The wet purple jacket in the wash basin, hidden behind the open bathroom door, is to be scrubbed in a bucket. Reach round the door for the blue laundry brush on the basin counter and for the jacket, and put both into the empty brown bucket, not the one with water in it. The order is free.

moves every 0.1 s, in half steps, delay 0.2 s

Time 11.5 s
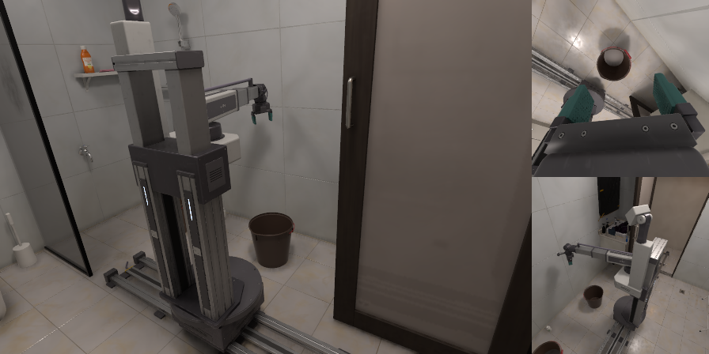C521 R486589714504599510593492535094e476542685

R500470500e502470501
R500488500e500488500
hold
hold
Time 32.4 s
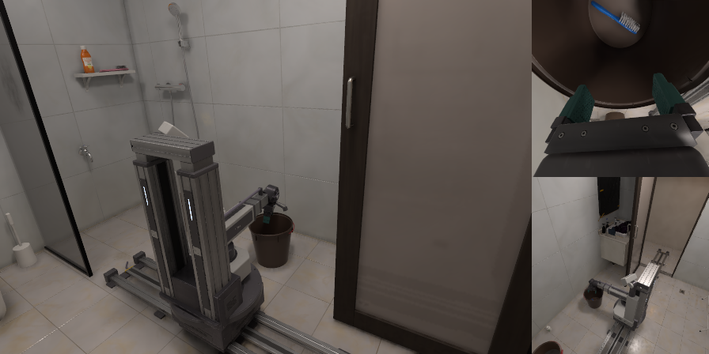C521 R487732666483598505477501403094e483684642

hold
hold
R500498500
R500492500
R500484500e502484501
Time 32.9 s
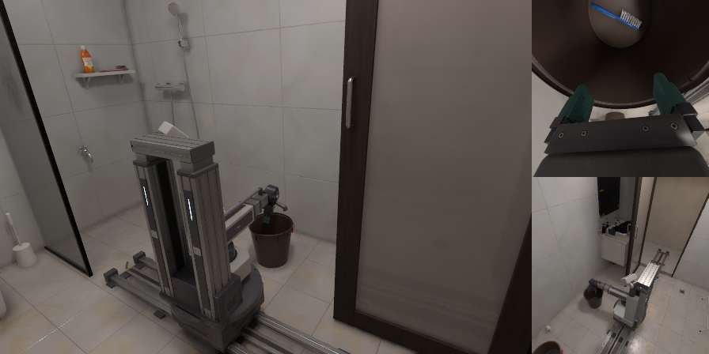C521 R487732666483598505477501403094e483684642

R500474500e502476501
R500466500e502466501
R500458500e502460501
R500452500e502456501
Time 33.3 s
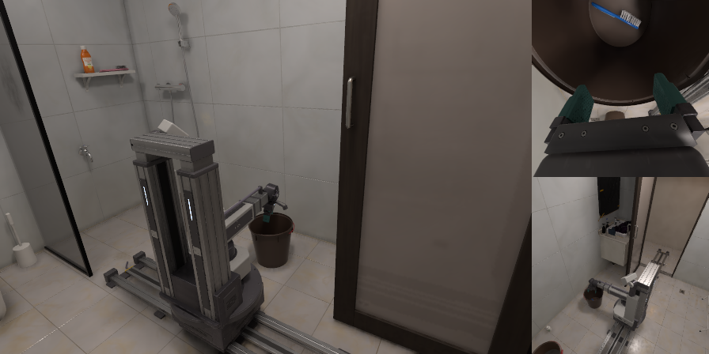C521 R487729666483598505477501403094e483681642

R500444500e503452499
R500440500e504454500
R500440500e503454499
R500438500e503454499
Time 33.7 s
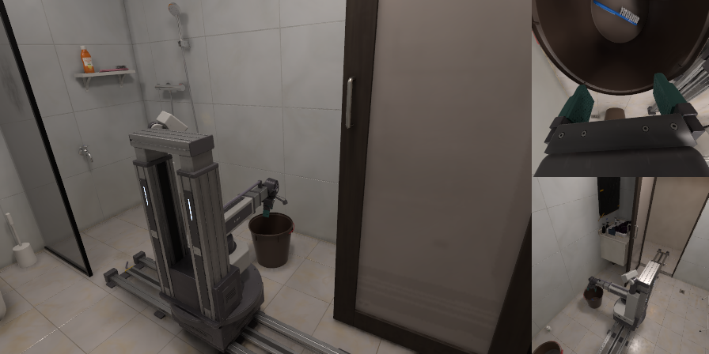C521 R487720666483598505477501403094e483672642

R500440500e502454501
R500442500e502454501
R500442500e500454500
R500442500e502454501
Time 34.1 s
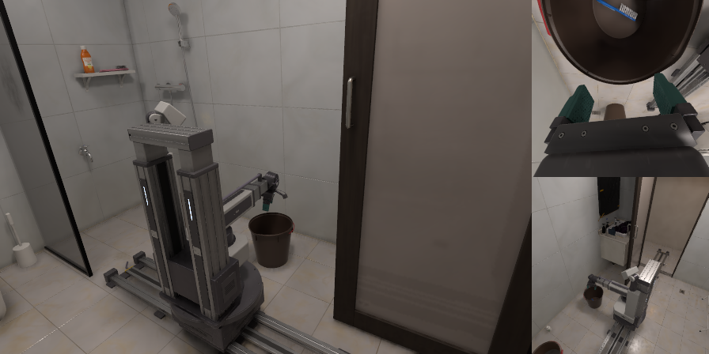C521 R487710666482598505477501403094e483662642

R500442500e502454501
R500442500e502454501
R500442500e502454501
R500440500e502454501
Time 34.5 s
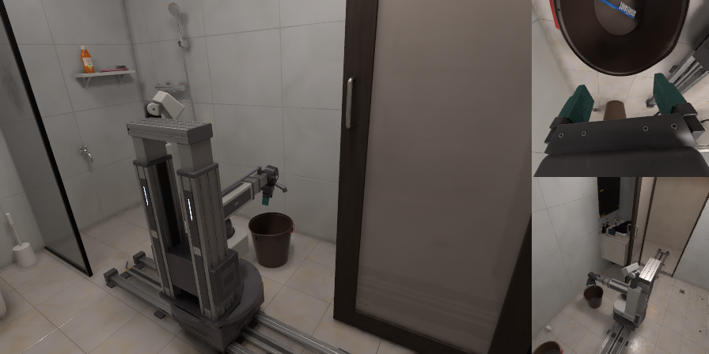C521 R487700666482598505477501403094e483652642

R500440500e502454501
R500442500e502454501
R500442500e500454500
R500440500e502454501
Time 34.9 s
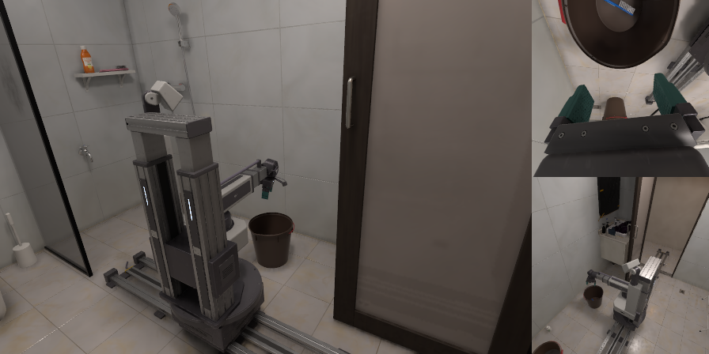C521 R487690666482598505477501403094e483642642

R500442500e502454501
R500442500e502454501
R500442500e502454501
R500440500e502454501
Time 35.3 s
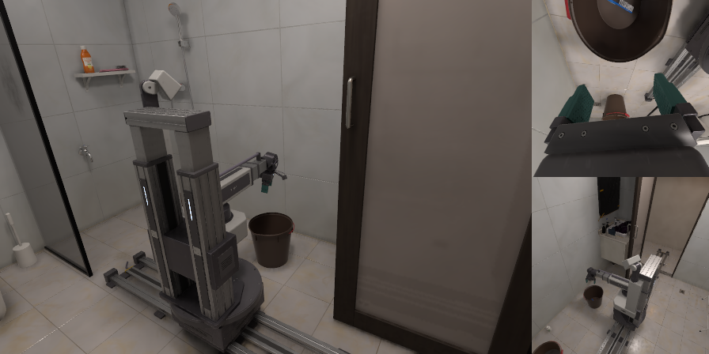C521 R487680666482598505477501403094e483632642

R500440500e502454501
R500440500e502454501
R500442500e500454500
R500444500e500454500
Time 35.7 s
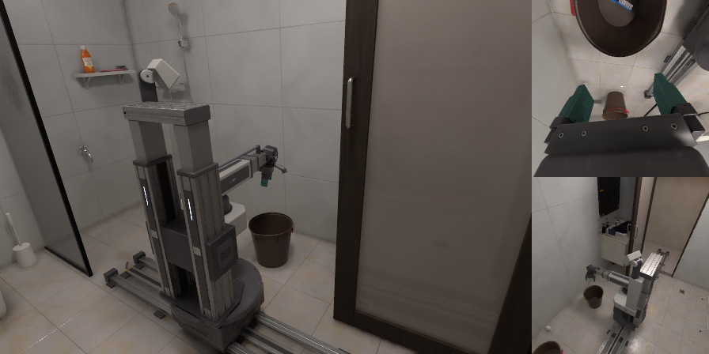C521 R487670666482598505477501403094e483622642

R500452500e499454502
R500462500e497462501
R500476500e499476502
R500490500
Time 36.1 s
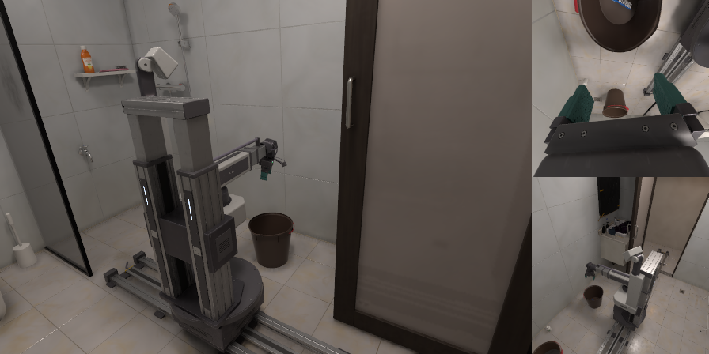C521 R487660666483598505477501403094e483612642

hold
hold
hold
R500496500
R500488500e500488500
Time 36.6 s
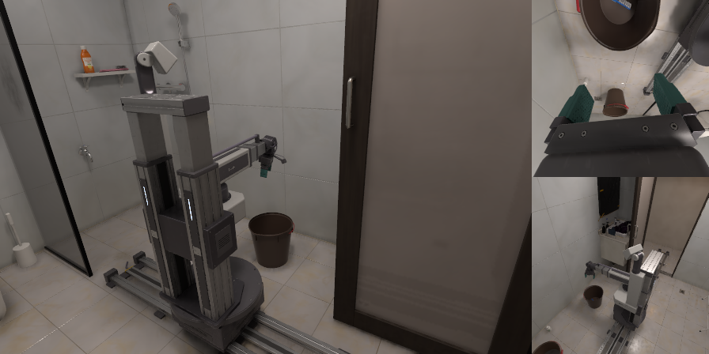C521 R487657666483598505477501403094e483609642

R500480500e500480500
R500470500e500470500
R500462500e500462500
R500454500e502456501
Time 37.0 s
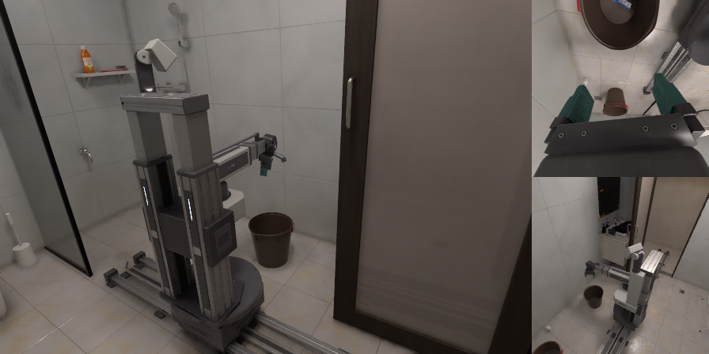C521 R487654666483598505477501403094e483607642

R500448500e502454501
R500440500e503454499
R500442500e503454499
R500442500e502454501
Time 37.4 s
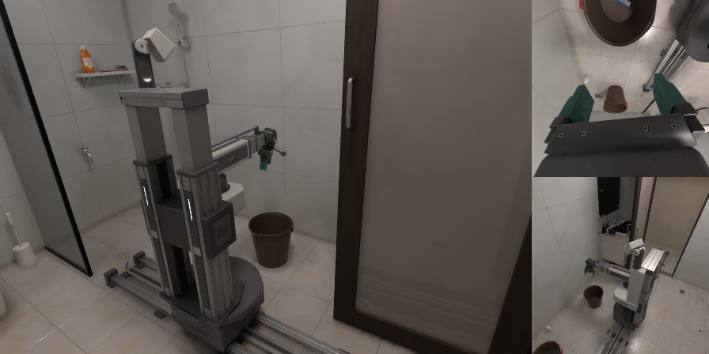C521 R487645666483598505477501403094e483598642

R500440500e502454501
R500442500e502454501
R500442500e502454501
R500442500e500454500
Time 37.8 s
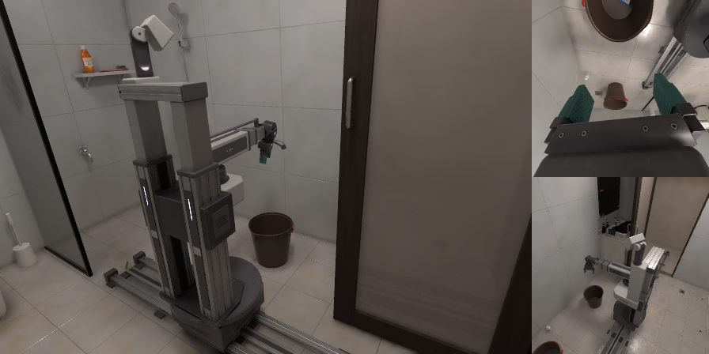C521 R487635666482598505477501403094e483588642

R500442500e500454500
R500442500e502454501
R500442500e502454501
R500442500e502454501
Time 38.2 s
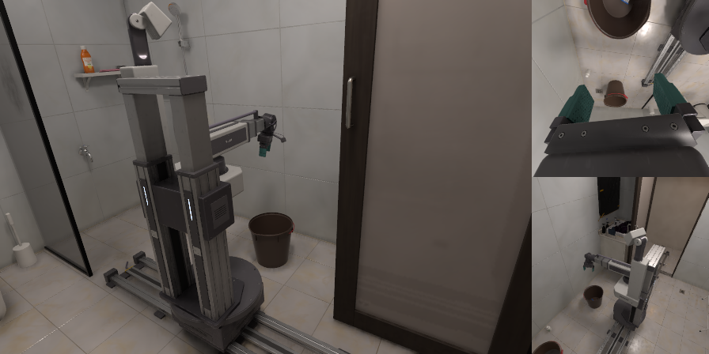C521 R487625666482598505477501403094e483578642

R500440500e502454501
R500442500e502454501
R500442500e500454500
R500440500e502454501
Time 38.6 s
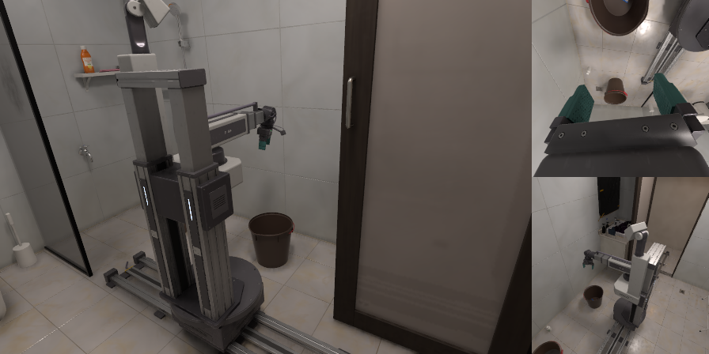C521 R487615666482598505477501403094e483568642

R499442502e502454501
R500440500e502454501
R500440500e500454500
R500440500e500454500
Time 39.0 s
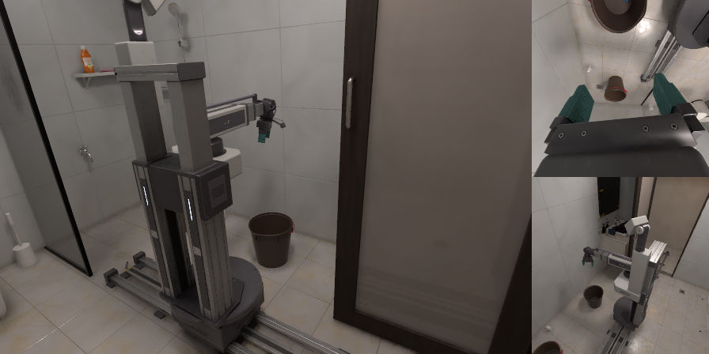C521 R487605666482598505477501403094e483558642

R500440500e500454500
R500442500e500454500
R500442500e500454500
R500444500e500454500
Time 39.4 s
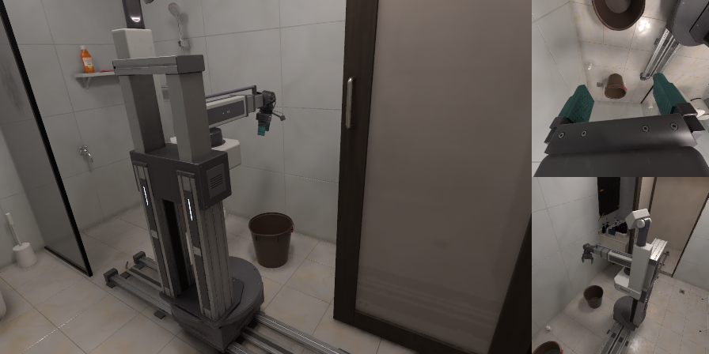C521 R487595666482598505477501403094e483548642

R500450500e499454502
R500458500e497458501
R500470500e499470502
R500484500e500484500
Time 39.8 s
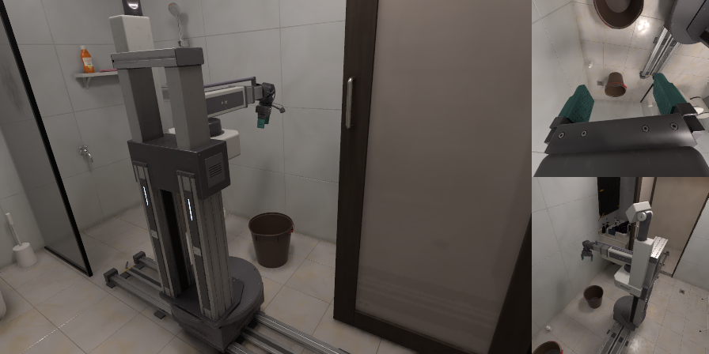C521 R487585666483598505477501403094e483538642

R500494500e500494500
hold
R500500500
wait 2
R518500498499502497500
R539500494500504493500
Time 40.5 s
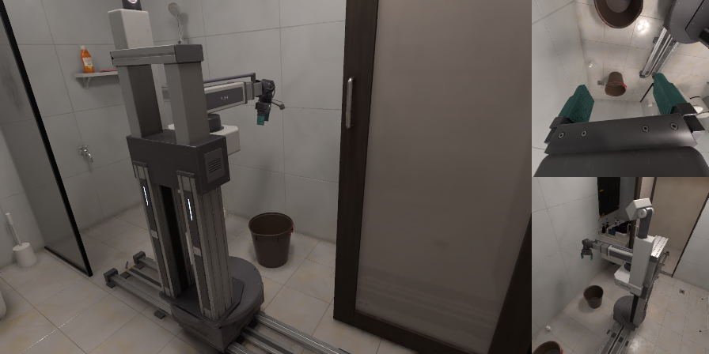C521 R487582666483598505477501403094e483534642

R566502490500506488500
R584502485501510484500
R601504480499512480500
R610502473497512479500
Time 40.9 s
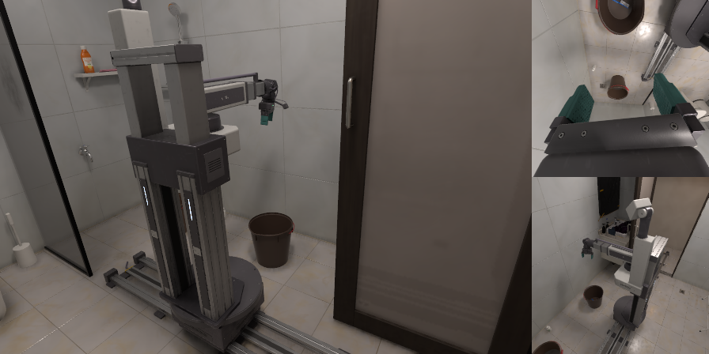C521 R494582665488599505475502403094e487533641

R614500467497510479500
R612500463497510479500
R613498458495512478500
R612496456494512477500
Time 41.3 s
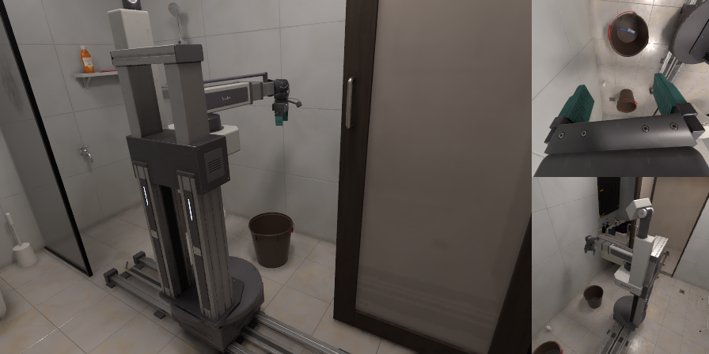C521 R516582660501600504468504406094e500534638

R609494449494510477500
R607494445492510478500
R603492440491510480500
R599492438491508480500
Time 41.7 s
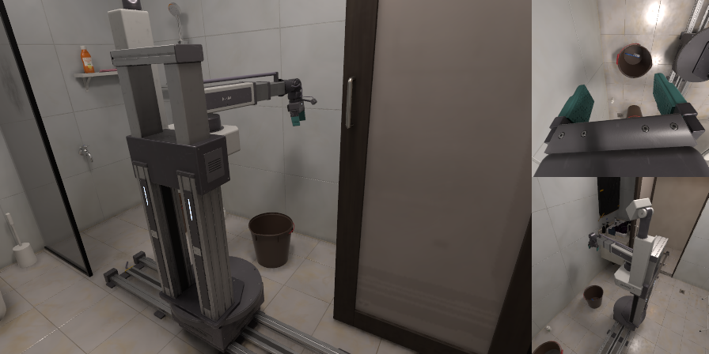C521 R539582650516599500461507408094e513533632

R597490434491508480500
R598488430490508479500
R594488428489508481500
R591486425489508481500
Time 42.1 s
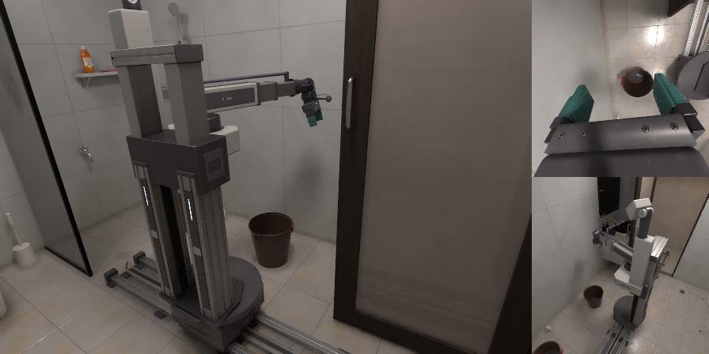C521 R559580638529596493456507410094e526533625

R590486423488508482500
R587484420488508482500
R585484419489508484500
R585484419488506485500
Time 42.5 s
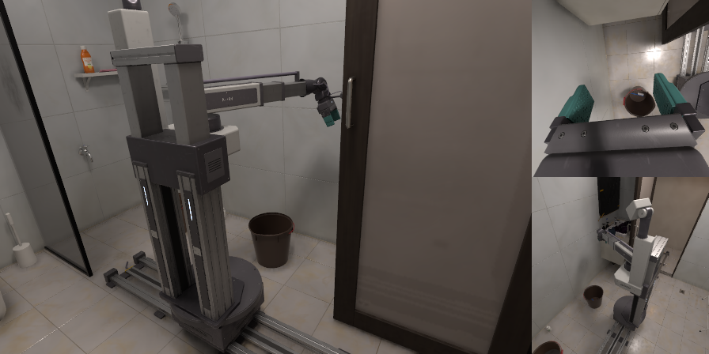C521 R579578623540590484452506412094e538533617

R585482419488506485500
R585482419488506485500
R585482419487506487500
R588482419487504487500
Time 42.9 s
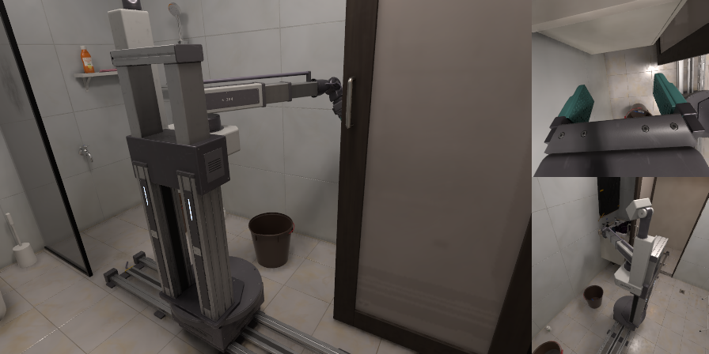C521 R596575606548584475449504414094e550533607

R589484424489504488500
R591484425490504489500
R594486435492502490500
R597486439492502490500
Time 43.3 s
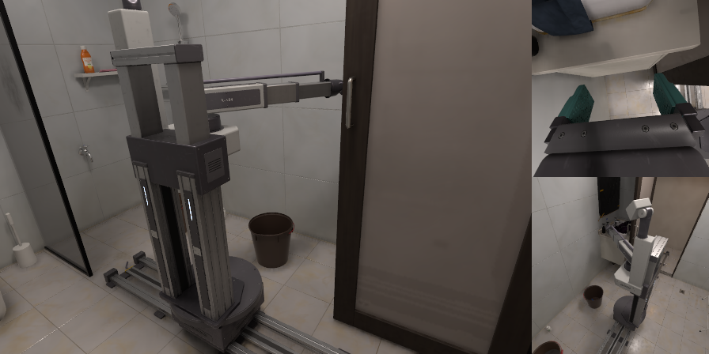C521 R614571590554577467446502416094e564533597

R601488444494500491500
R602488445494500491500
R601490444495500492500
R600490441495500492500
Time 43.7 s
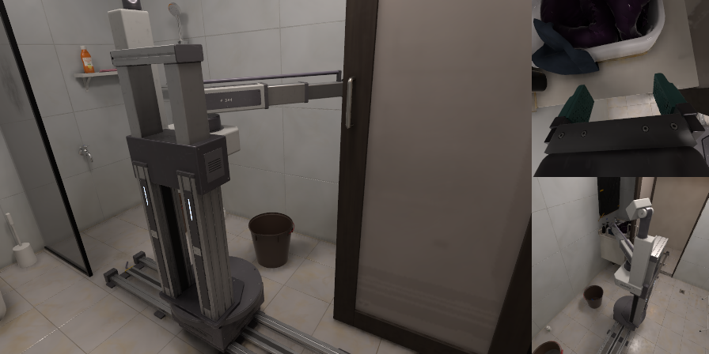C521 R634569577558572463445501416094e581533589

R598490437495500492500
R594488435494500494500
R584490440494500494500
R567492451496500495500
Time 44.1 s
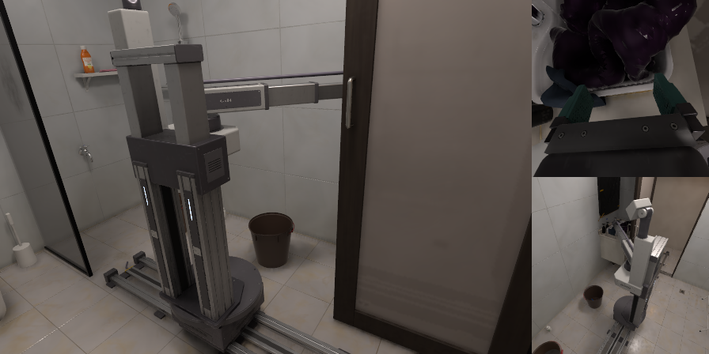C521 R654567565561568460445501416094e599533580

R547492464498500496500
R531494475498500496500
R516496486
hold
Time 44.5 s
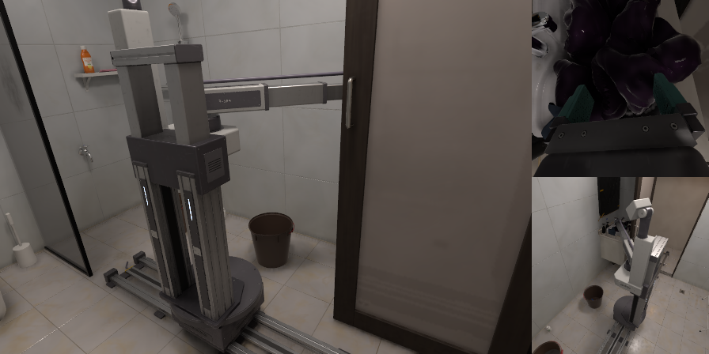C521 R668565554563565458445500416094e613533571

hold
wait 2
R500502500
R500510500e502510501
R500526500e500526500
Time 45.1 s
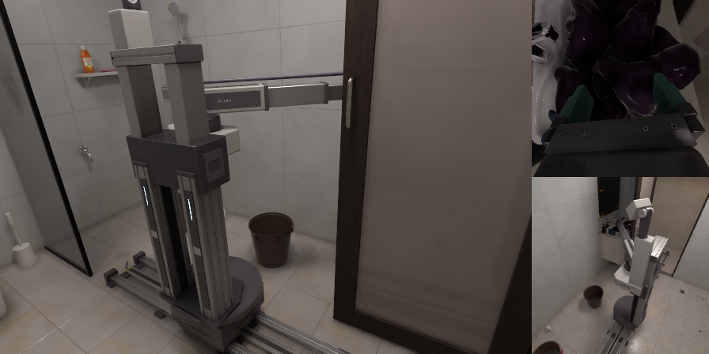C521 R670565552564564458445500416094e614533570

R500542500e502540501
R500554500e503546499
R500560500e506548499
R500558500e506546499
